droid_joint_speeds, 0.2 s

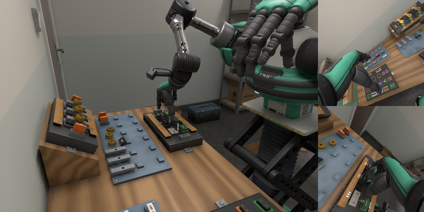R joints 128 20 -123 104 101 -99 161, 448 -128 84, 0 -1 -100, 3 -100 1, 69, tips 15 -12 123, 16 102 125, 6 43 78, -10 40 66, -21 39 60. L joints 127 71 -79 121 90 -95 50, 432 243 319, 0 0 -100, -100 0 0, 96, tips 15 12 123, 21 -106 124, 4 -106 125, -13 -107 122, -28 -104 102. Torso joints 223. Base. Camera 736 500 387, -36 -85 -38, -92 39 0

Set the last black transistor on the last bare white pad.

[0.00, 0.00, 0.00, 0.00, 0.00, 0.00, 0.00, 0.27, 0.000, 0.000, 0.000, 0.000, 0.000, 0.000, -0.001, -0.002, -0.008, 0.000, 0.000, 0.000, 0.000, 0.000, 0.000, 0.00, 0.00, 0.00, 0.00, 0.00, 0.00, 0.00, 0.00, 0.000, 0.000, 0.000, 0.000, 0.000, 0.000, 0.000, 0.000, 0.000, 0.000, 0.000, 0.000, 0.000, 0.000, 0.000, 0.000, 0.000, 0.000, 0.00]
